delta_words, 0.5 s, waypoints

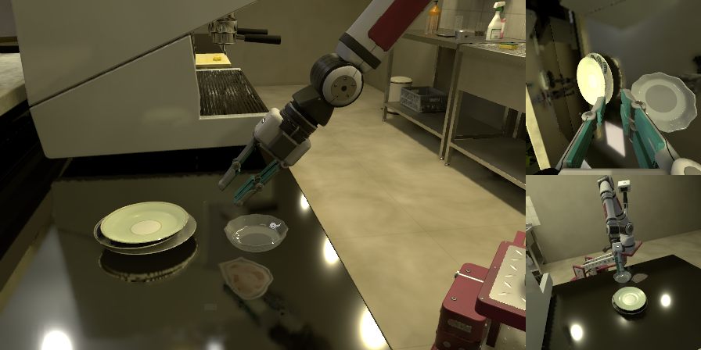R -48 312 694, -67 75 -1, 75 67 1, 25. Camera 416, 0 38 92, 100 0 0

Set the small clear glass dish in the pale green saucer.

R right 106 down 14 near 11 cw 4 tipright 13
